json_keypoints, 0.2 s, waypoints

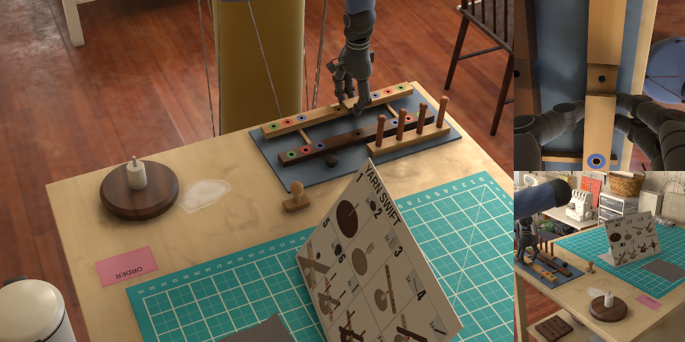R 601 144 942, 0 0 -100, -97 -26 0, 30, tips 0 -26 176, 15 27 178, -15 26 177. Base. Camera 2104 -316 2163, -72 9 -69, 15 99 -2
{"arm": {"points": [601.2, 143.5, 1062.3, 625.5, 150.3, 942.3, 576.9, 137.5, 942.3], "thumb": [0.0, -26.3, 175.6], "index": [15.2, 26.5, 177.5], "middle": [-15.2, 26.4, 177.3]}, "base": [0.0, 0.0, 0.000]}

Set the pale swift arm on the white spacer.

{"arm": {"points": [603.0, 136.3, 1117.6, 620.4, 141.0, 997.6, 586.0, 132.2, 997.5], "thumb": [0.0, -8.2, 169.3], "index": [15.2, 12.4, 172.9], "middle": [-15.2, 12.3, 172.8]}, "base": [0.0, 0.1, 0.001]}
